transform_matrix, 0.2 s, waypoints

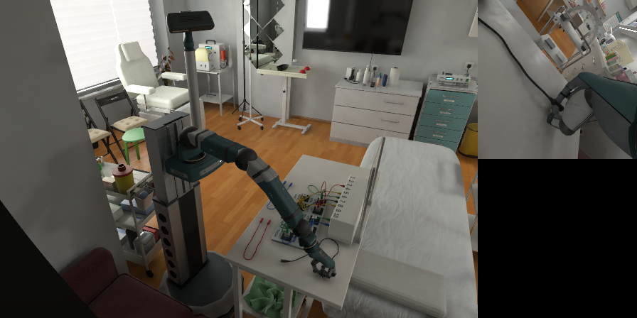R 793 -66 852, 1 -14 -99, 100 8 -1, 1, tips 19 35 107, 19 57 107, 6 45 62. Base. Camera 1026 -962 1915, -51 71 -49, 82 57 -3
matrix: -0.080 0.997 0.006 0.793 0.987 0.080 -0.136 -0.066 -0.136 -0.005 -0.991 0.852; gripper: 0.001; thumb: 0.019 0.035 0.107; index: 0.019 0.057 0.107; middle: 0.006 0.045 0.062
base: 0.000 0.000 0.000

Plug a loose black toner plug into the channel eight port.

matrix: -0.080 0.997 0.007 0.792 0.987 0.080 -0.138 -0.068 -0.138 -0.004 -0.990 0.846; gripper: 0.000; thumb: 0.020 0.041 0.105; index: 0.020 0.051 0.105; middle: 0.006 0.044 0.063
base: 0.001 0.000 0.000
